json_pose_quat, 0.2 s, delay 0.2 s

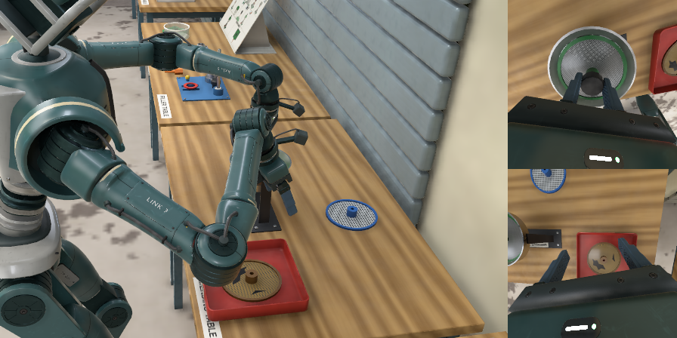R 476 -201 211, 39 3 -92, 6 -100 -1, 90. L 540 57 167, -1 0 -100, -62 -78 1, 37. Base. Camera -26 -1187 941, 35 78 -52, 93 -37 6
{"right": {"position": [0.476, -0.201, 0.211], "rotation": [0.009, -0.979, -0.030, -0.201], "gripper": 0.090}, "left": {"position": [0.540, 0.057, 0.167], "rotation": [0.003, 0.944, -0.330, -0.002], "gripper": 0.037}, "base": [0.000, 0.000, 0.000]}

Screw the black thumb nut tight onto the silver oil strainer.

{"left": {"position": [0.540, 0.058, 0.165], "rotation": [0.002, 0.999, 0.049, -0.003], "gripper": 0.052}}
